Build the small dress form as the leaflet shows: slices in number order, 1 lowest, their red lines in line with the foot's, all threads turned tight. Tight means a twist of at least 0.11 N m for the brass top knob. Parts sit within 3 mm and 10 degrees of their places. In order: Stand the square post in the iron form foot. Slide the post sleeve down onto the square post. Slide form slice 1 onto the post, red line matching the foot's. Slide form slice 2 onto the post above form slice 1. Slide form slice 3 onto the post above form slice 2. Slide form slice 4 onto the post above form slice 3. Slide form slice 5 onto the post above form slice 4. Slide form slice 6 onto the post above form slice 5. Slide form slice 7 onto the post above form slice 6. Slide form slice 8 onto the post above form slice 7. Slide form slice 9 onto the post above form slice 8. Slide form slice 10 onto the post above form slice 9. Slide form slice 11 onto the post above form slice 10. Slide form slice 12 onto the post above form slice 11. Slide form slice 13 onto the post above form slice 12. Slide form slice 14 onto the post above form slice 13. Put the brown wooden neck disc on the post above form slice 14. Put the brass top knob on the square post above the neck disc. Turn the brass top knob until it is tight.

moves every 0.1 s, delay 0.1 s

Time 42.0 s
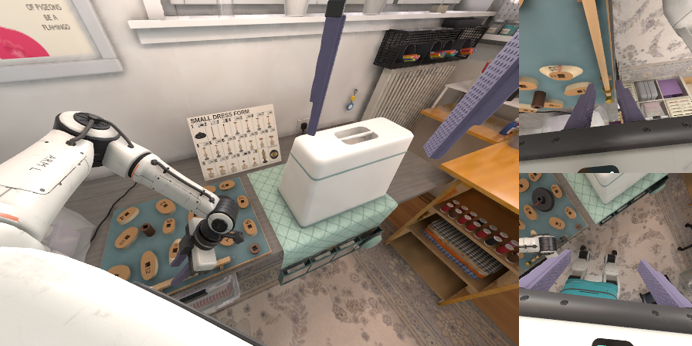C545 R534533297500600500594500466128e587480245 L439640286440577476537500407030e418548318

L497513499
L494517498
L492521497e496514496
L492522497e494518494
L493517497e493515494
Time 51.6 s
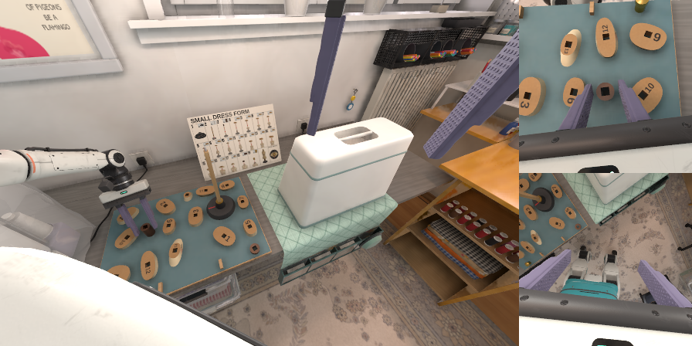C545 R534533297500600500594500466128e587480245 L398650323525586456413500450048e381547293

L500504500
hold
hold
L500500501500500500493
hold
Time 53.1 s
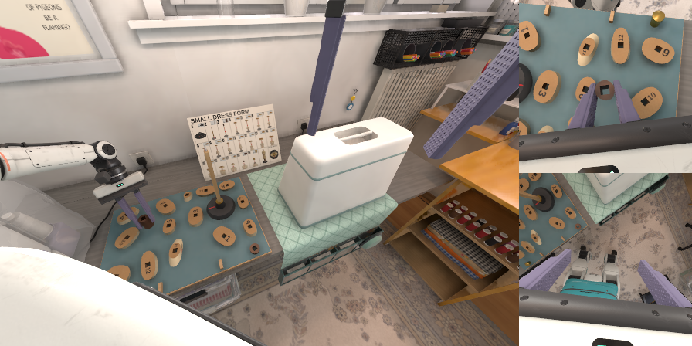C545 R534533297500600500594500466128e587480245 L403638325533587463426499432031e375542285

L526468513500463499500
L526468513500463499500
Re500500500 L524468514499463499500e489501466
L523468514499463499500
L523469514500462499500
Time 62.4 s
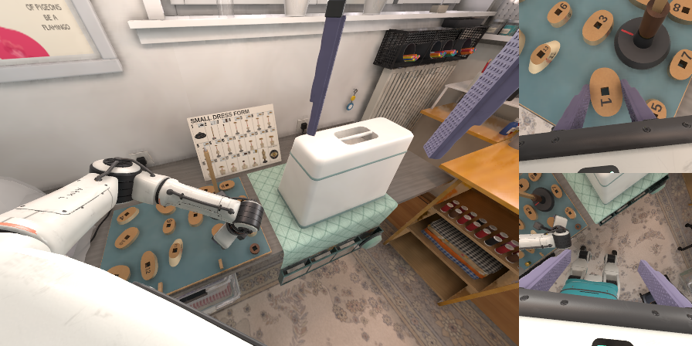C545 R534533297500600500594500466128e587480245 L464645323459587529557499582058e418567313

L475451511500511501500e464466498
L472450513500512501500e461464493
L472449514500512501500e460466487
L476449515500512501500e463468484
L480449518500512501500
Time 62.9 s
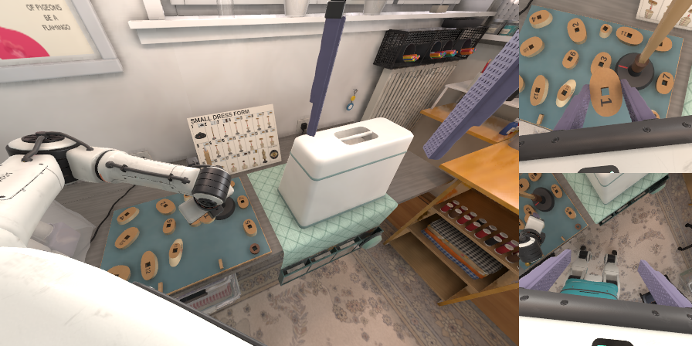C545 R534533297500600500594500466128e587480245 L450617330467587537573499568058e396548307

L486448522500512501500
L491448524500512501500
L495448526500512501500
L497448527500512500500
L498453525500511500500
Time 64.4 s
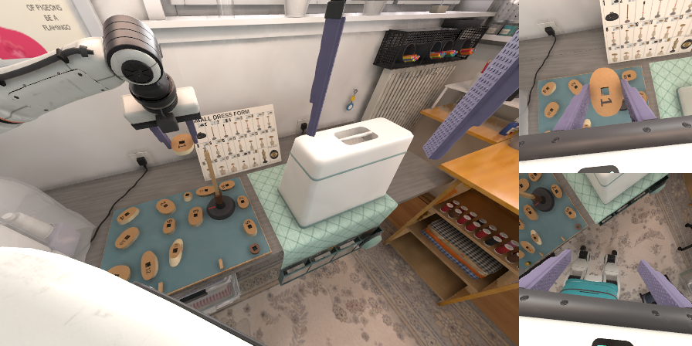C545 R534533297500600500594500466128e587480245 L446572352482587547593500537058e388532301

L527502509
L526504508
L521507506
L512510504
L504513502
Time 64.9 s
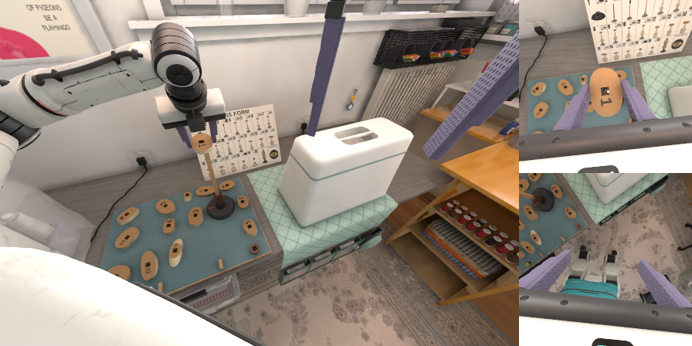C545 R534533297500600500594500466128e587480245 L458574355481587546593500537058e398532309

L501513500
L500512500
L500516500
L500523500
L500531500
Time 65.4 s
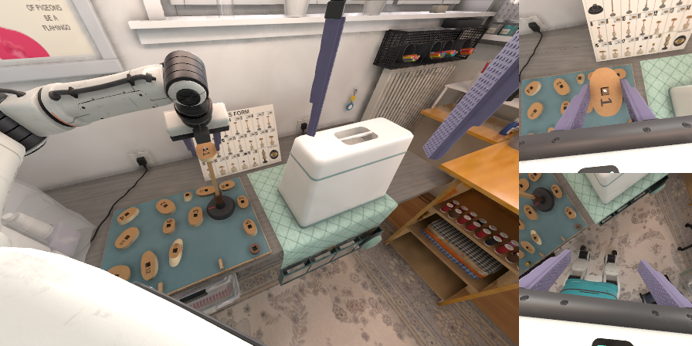C545 R534533297500600500594500466128e587480245 L458584356482587547593500537058e398536309

L500538500e496510498
L500541500
L500540500
L500540500
L500541500
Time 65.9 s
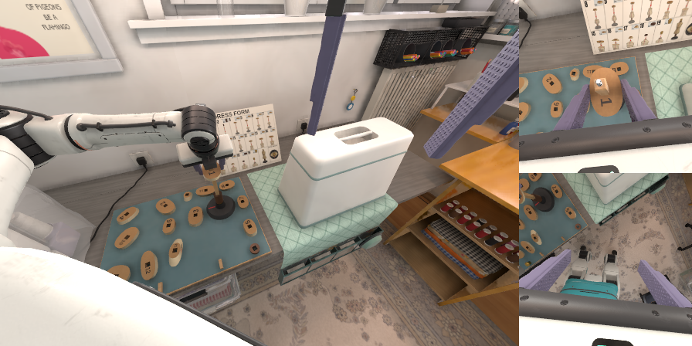C545 R534533297500600500594500466128e587480245 L458606356482587547593500537058e397544309

L500541499
L500540499
L500537500e503511500
L500531500
L500521500
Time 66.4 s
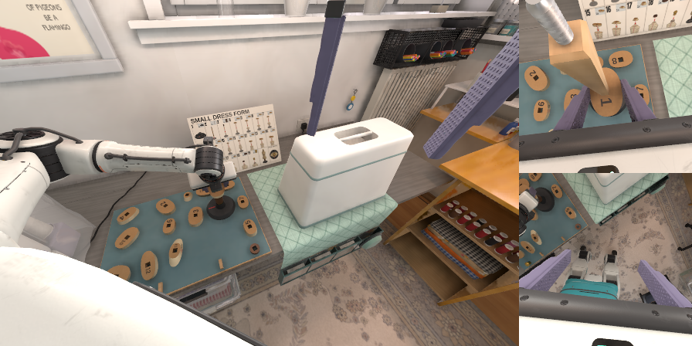C545 R534533297500600500594500466128e587480245 L458628356482587547593500537058e399552309

L500512500500501500516
L500505500
hold
hold
hold
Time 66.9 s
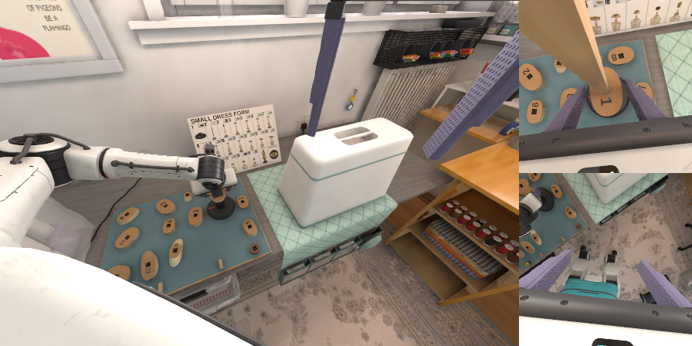C545 R534533297500600500594500466128e587480245 L458631355482587547593500536074e399553308

hold
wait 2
L502497495
L504494489500499500500
L504490481500497500500
L499487475500494500527
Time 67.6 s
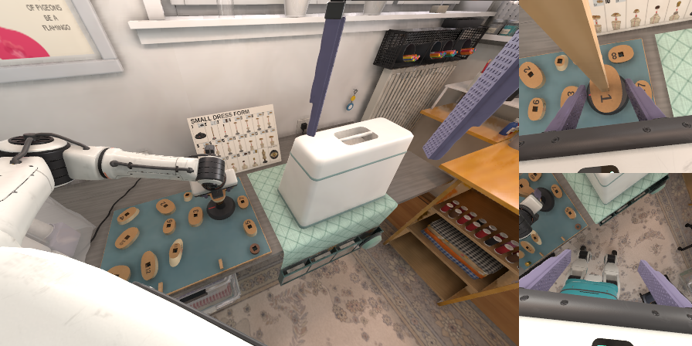C545 R534533297500600500594500466128e587480245 L459629352481587547593500537074e400553309

L482488472500485500500
L463492470500475500500e487497492
L449495470500468500500e481496487
L441496470499464500500e476493482
L439496470499462500500
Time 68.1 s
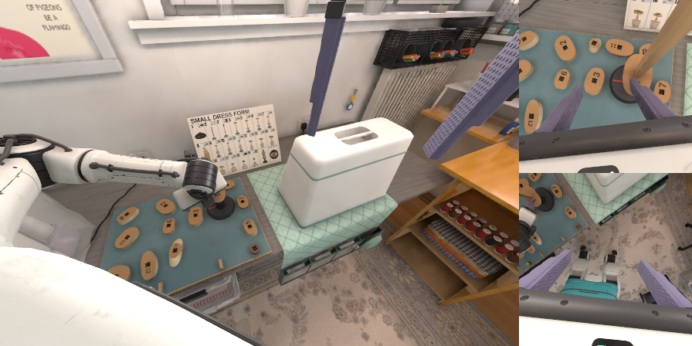C545 R534533297500600500594500466128e587480245 L445624338467586538574499567100e394552305

L440496472500462500500
L445499480499462501500
L452502492499462501500
L460506508499463500500
L468509522500464500500
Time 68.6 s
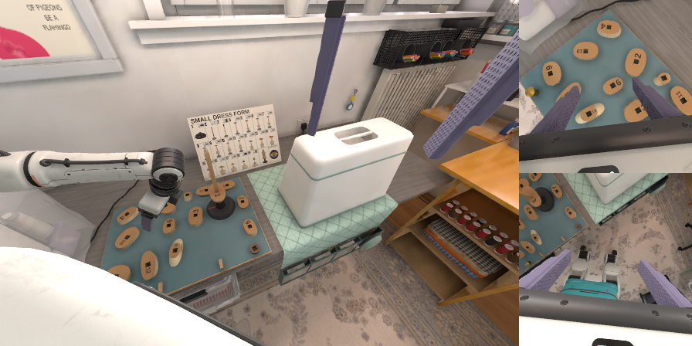C545 R534533297500600500594500466128e587480245 L412623326450587502504500600101e380547292

L476512533500466500500
L483513540500468500500
L487515538500471501500e526509524
L491517533501475501500
L492517530502477500500
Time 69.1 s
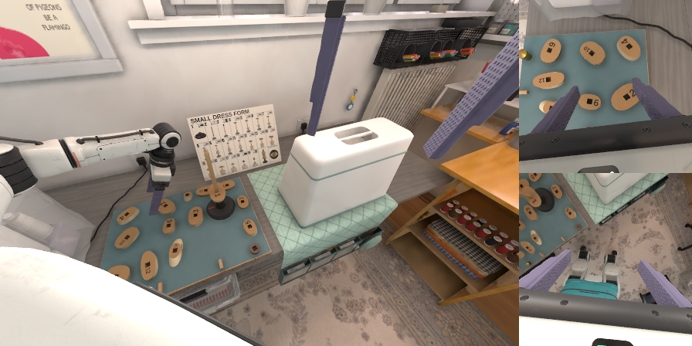C545 R534533297500600500594500466128e587480245 L402630342458586473448501585101e389551301

L495523521501477500500
L499532510501477501500
L501528503501484501500
L500513501501494501500
hold
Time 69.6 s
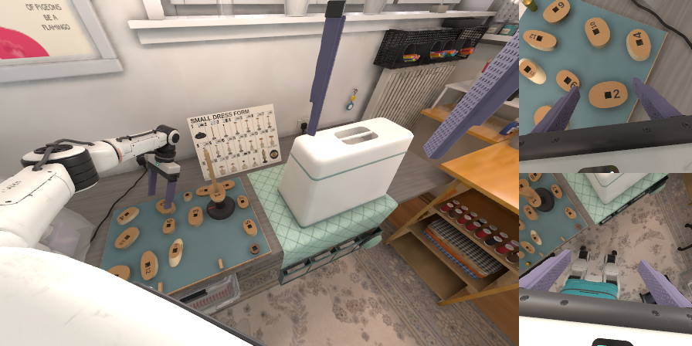C545 R534533297500600500594500466128e587480245 L400643351473586457416501555101e406560310

L500500501501501500500
hold
L500502500
L501504500
L501509501
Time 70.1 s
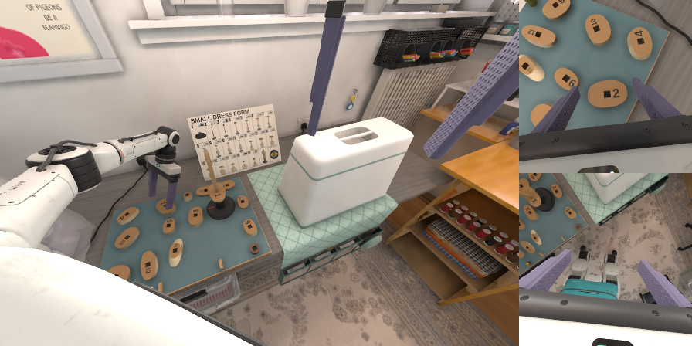C545 R534533297500600500594500466128e587480245 L400644351472586458417500555101e406560310

L500514501
L500517500
L500518500
L500514500
L500509501501501500495
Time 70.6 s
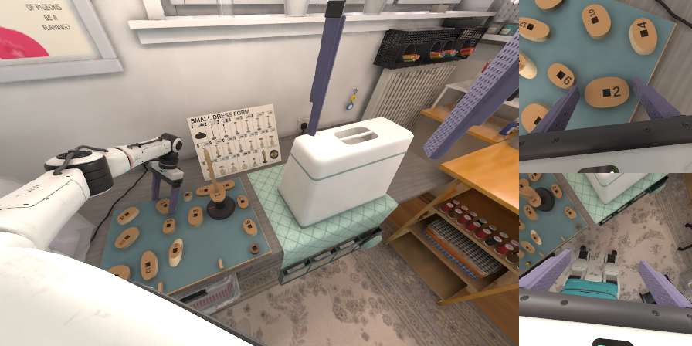C545 R534533297500600500594500466128e587480245 L400652351472586458417500555101e411565311

L500505501
hold
hold
L500500500500500500495
hold
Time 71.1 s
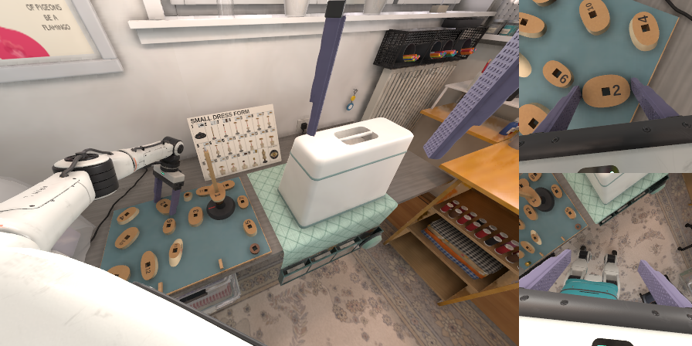C545 R534533297500600500594500466128e587480245 L400654352472587459417500556090e411565311

L500500500500500500495
hold
L500500500500500500495
hold
L500500500500500500495
L500495500
L500488500
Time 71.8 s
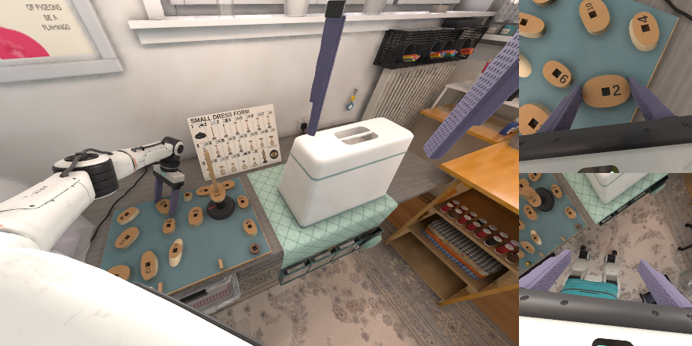C545 R534533297500600500594500466128e587480245 L400654352472587459417500556088e410565311

L501479503500504500500
L501472507499509500500
L502468514499518500500e493481502
L503469521500529500500e493480503
L504469526500534500500
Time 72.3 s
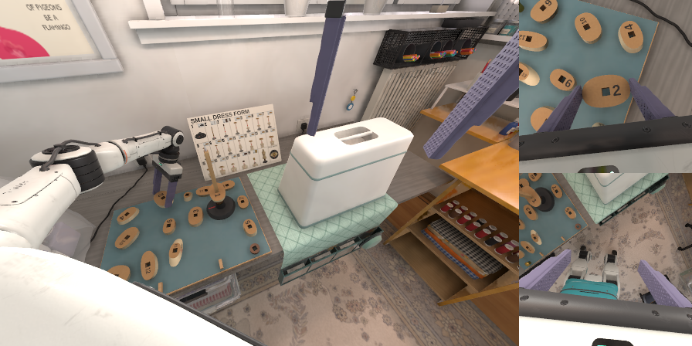C545 R534533297500600500594500466128e587480245 L400640357464587466431500573088e405556311

L504470528499535500500
L504470528499536501500
L506470529500536500500
L507470529500536500500
L508470529500536500500e487483494
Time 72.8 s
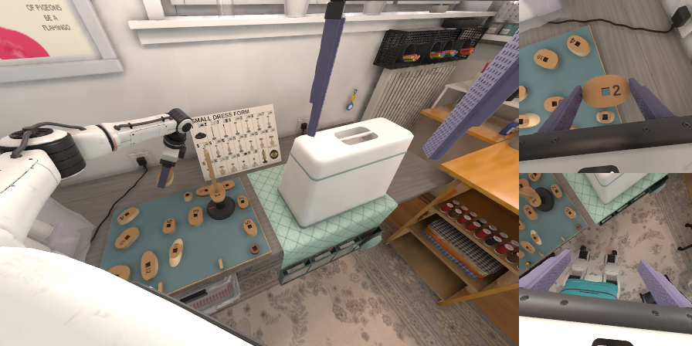C545 R534533297500600500594500466128e587480245 L403625371450587493487500599088e401550310

L508470529500536500500e487483494
L509470529500535500500
L511471526500535500500
L514472522500536500500
L518473515500537500500
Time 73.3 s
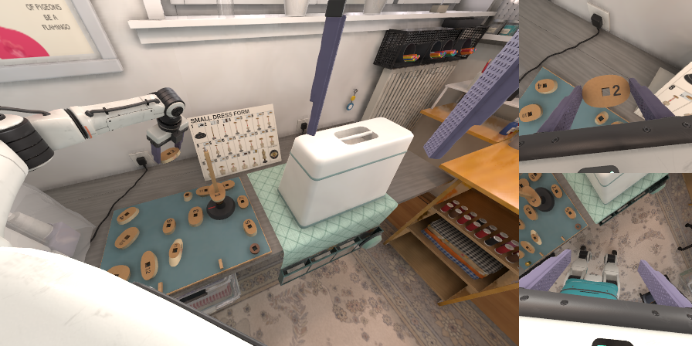C545 R534533297500600500594500466128e587480245 L408606388460587530560500580088e392541305

L522475507500536500500
L526478498500536500500
L531480490500536500500
L533480485500536500500e482493482
L534480484500536499500
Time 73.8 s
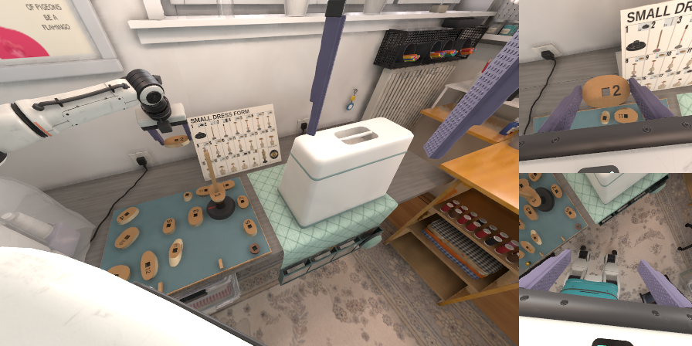C545 R534533297500600500594500466128e587480245 L423594388488586549598501522088e382538295

L534481483499536499500
L534482481499536500500
L535481481500536500500
L534481480500536500500
L533481480500536500500
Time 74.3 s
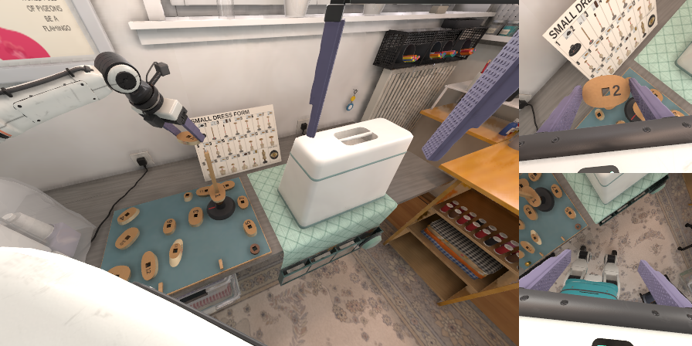C545 R534534297500600500594500466128e587480245 L442583378523586545589500454088e379537291

L533481480500536500500
L530483480500534500500
L526485482500529500500e510495511
L519488487500522500500e509494510
L512492492500514500500
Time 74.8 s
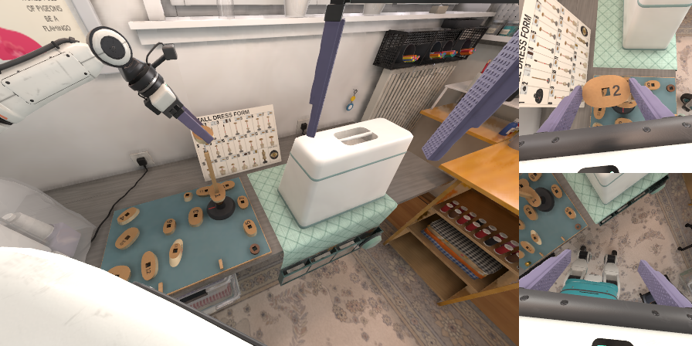C545 R534533297500600500594500466128e587480245 L457574368544586525549500413088e382536295

L506497495500507500500
hold
hold
hold
L499500494
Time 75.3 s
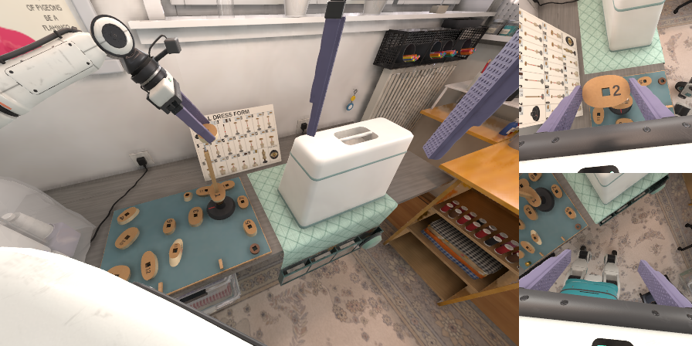C545 R534533297500600500594500466128e587480245 L461572365547586519537500407088e384534297

L499501487499501500500
L499502480
L500505476
L500509481
L500512490
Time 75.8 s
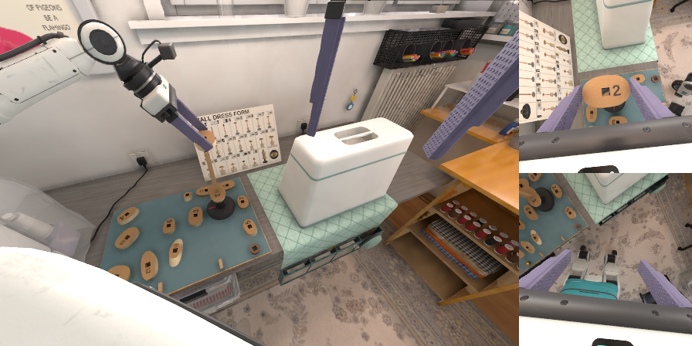C545 R534533297500600500594500466128e587480245 L461574356547586518536500407088e379536291

L500513497
L500513500
L500513500
L500516500
L500525500
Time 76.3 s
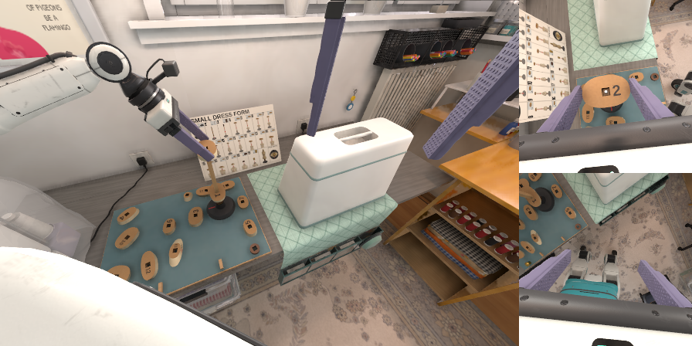C545 R534533297500600500594500466128e587480245 L461582355547586517536499407088e378537289

L500534500
L500539500
L500540500
L499541500
L500541500
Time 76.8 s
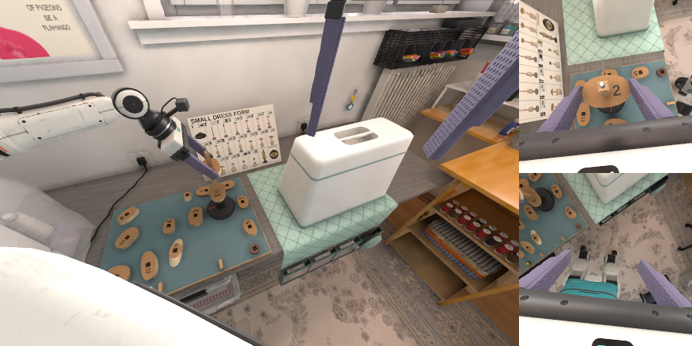C545 R534533297500600500594500466128e587480245 L461603355547586517536499407088e377541288

L500541500
L500539500
L499537500e504503506
L499532500e504503505
L500520501
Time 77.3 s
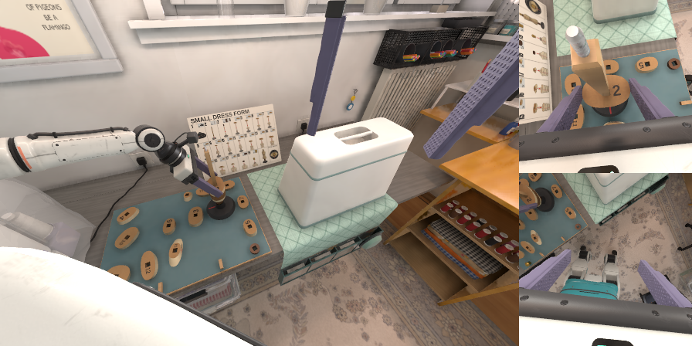C545 R534533297500600500594500466128e587480245 L461624355547586517536499407088e379544291

L500512500500500501516
L500505500
L500501500500500500500
hold
hold
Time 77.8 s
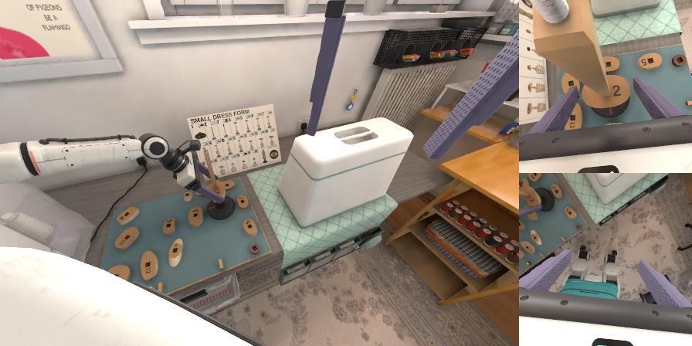C545 R534533297500600500594500466128e587480245 L461627355547587517536499407104e380545291

hold
L495497498
L489494496500501500500
L482491493500504500500
L477489489500507500495
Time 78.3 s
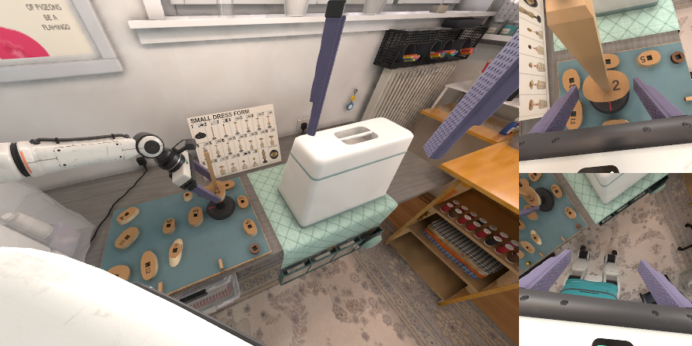C545 R534533297500600500594500466128e587480245 L456625353547587516533499406104e377543288

L475493487500515500500
L476500486500525500500
L477505486500532500500
L478509485500536501500
L479510486500537501495
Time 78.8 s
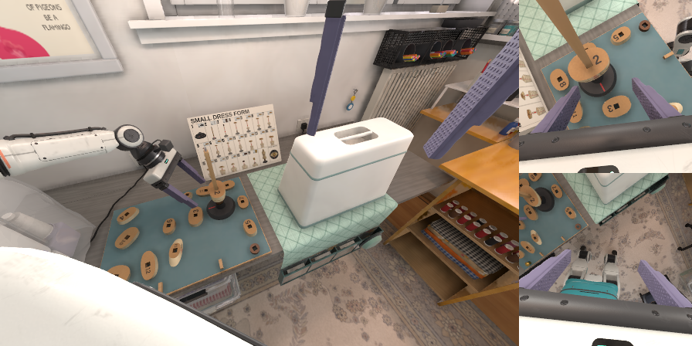C545 R534533297500600500594500466128e587480245 L443625345550587492485500401099e376543287

L481511488500537500500
L488517490500537500495
L496521494500538501500e528511530
L498524497501538501495e532511531
L497524498501536501500
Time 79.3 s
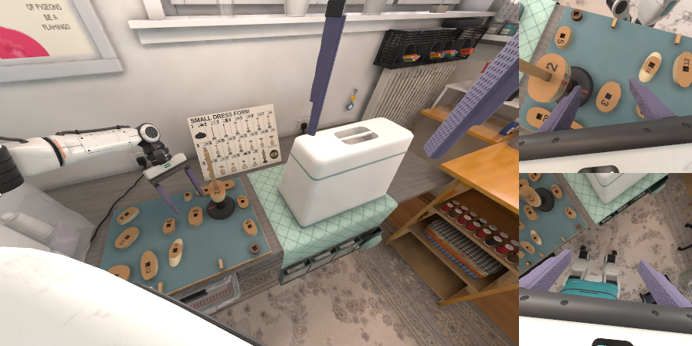C545 R534533297500600500594500466128e586480245 L437634340532586461423500436084e389550301

L496523497500533501495
L497519498501528500500
L497514499501519500495
L498508500501511501500
L499503500500505501495
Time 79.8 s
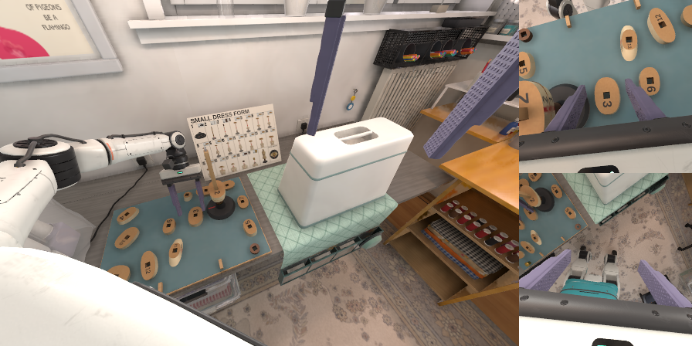C545 R534533297500600500594500466128e586480245 L435643339513586451403500475074e400555308

L500501500500502500500
hold
hold
L500504500
L500510500
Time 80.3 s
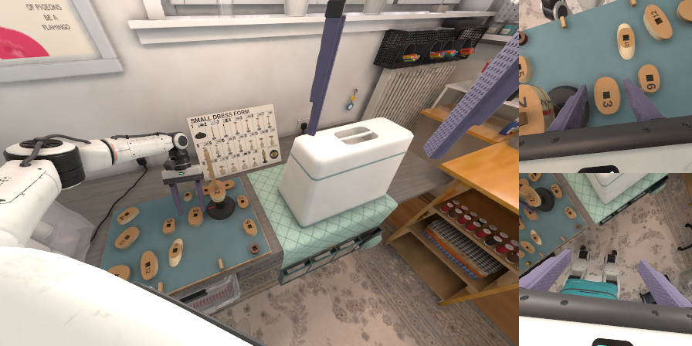C545 R534533297500600500594500466128e587480245 L435644339511587451402500478069e401555309

L500517500
L500522500
L500519501
L500513501501499500495
L500506500
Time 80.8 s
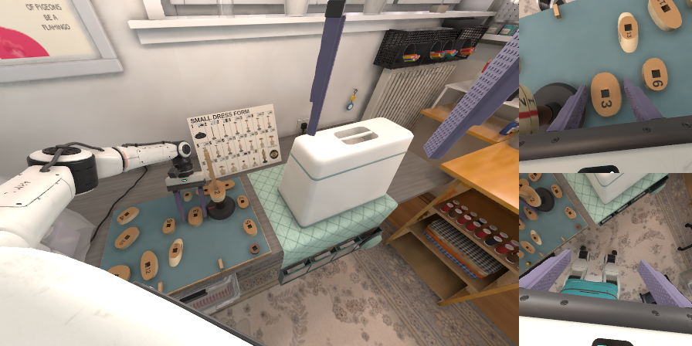C545 R534533297500600500594500466128e587480245 L436653340511586451403500477069e405560310

L500501499500500500500
hold
hold
L500500500500500500495
hold
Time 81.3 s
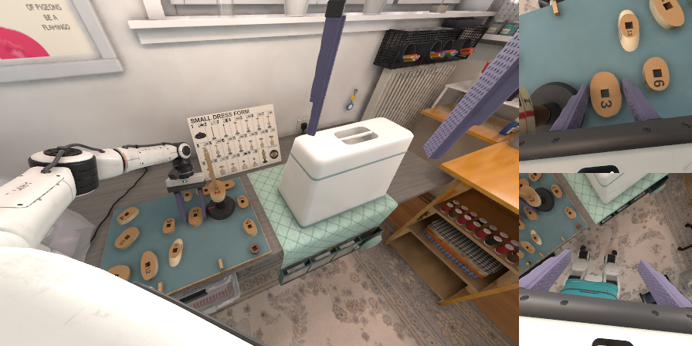C545 R534533297500600500594500466128e587480245 L436654339512587451403500477059e405561310

L500500500500500500495
hold
L500500500500500500495
L500499500
L500493500500500500495
L500484501500499500500e494489500
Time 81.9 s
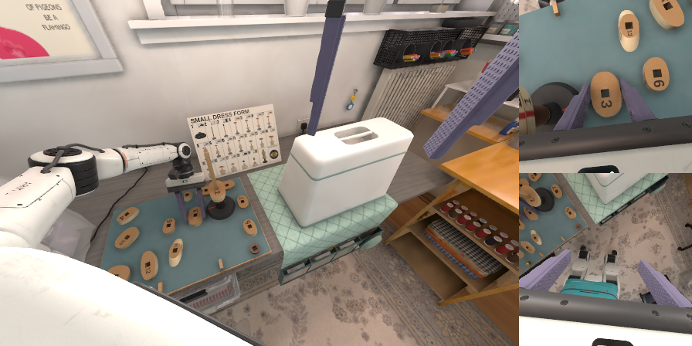C545 R534533297500600500594500466128e587480245 L436653339512587451403500477057e404560309

L501474502500494500500e488484498
L502467503500486500500e481484493
L503465505499476500500e476485487
L505465507499467499500e472483483
L505465509500463499500
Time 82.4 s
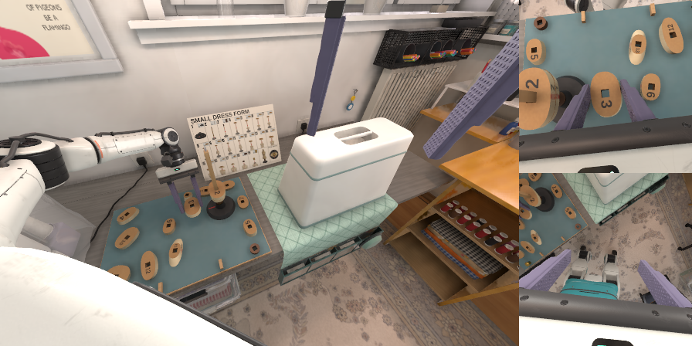C545 R534533297500600500594500466128e587480245 L437636342528587459417500445057e393551304

L504466510500463500500
L504466510499463499500
L503465511499463499500
L502465512500463499500
L502465512500463499500
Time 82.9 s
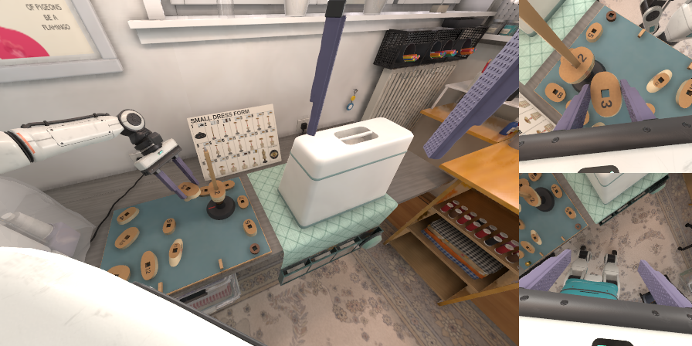C545 R534533297500600500594500466128e587480245 L439616348548587488474501403057e377543288

L501465511499464500500
L500465511499464500500
L499466512500463499500
L499466511500463499500
L498465511499463499500
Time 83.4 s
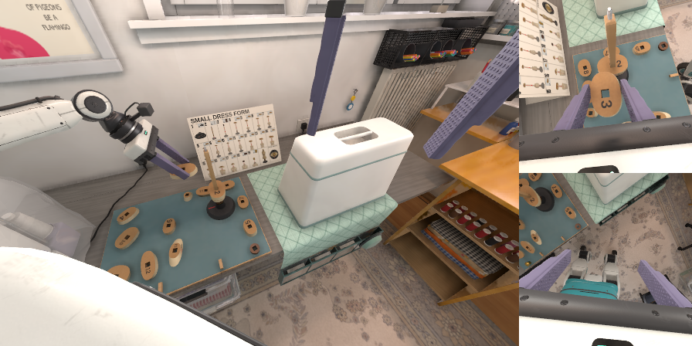C545 R534533297500600500594500466128e587480245 L439599354546587519537501407057e371538277

L498465511499463499500
L497466510499463500500
L497466510500463500500
L500469509500463499500
L504475508499463499500
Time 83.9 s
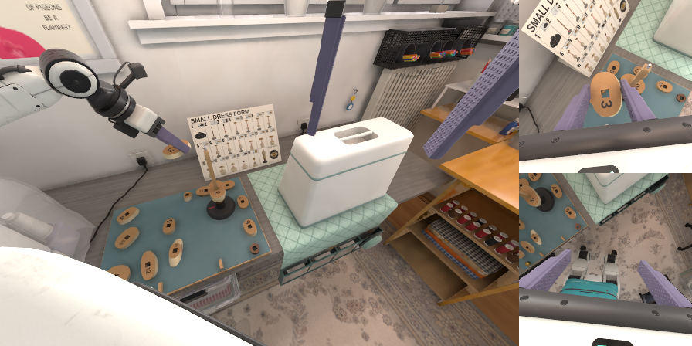C545 R534533297500600500594500466128e587480245 L437578360520587546592500460057e371537278

Re500500500 L512482508499463500500e524495542
L519489507500463500500
L522493506501466500500
L521498503500471500500
L516500502500479500500
